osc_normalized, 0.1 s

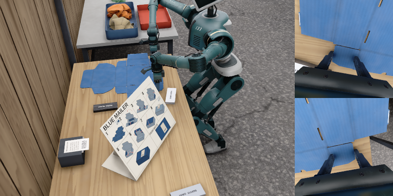R 376 -124 14, 0 4 -100, -14 -99 -4, 62. L 422 203 14, 0 -4 -100, -12 -99 4, 63. Base. Camera 698 1654 1086, -11 -78 -62, -98 18 -5

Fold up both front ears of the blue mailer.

[0.020, -0.064, 0.000, -0.001, -0.001, 0.060, -0.08, -0.049, -0.058, 0.000, 0.004, -0.001, 0.055, -0.08, 0.000, 0.000, 0.000]
